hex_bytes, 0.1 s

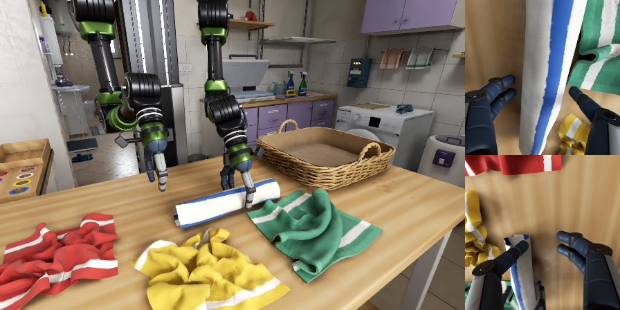R -190 286 554, 0 100 0, -50 0 87, 44, tips 0 -31 145, 12 30 147, -12 30 146. L 16 348 583, 0 100 -1, 51 -1 -86, 84, tips 0 51 145, 12 -51 147, -12 -50 147. Base. Camera 1263, 0 36 93, 100 0 0

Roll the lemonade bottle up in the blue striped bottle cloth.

800800800800800800A6A80080080080080080080080080080080080080080080081F8007E7800800819800800818800800800800
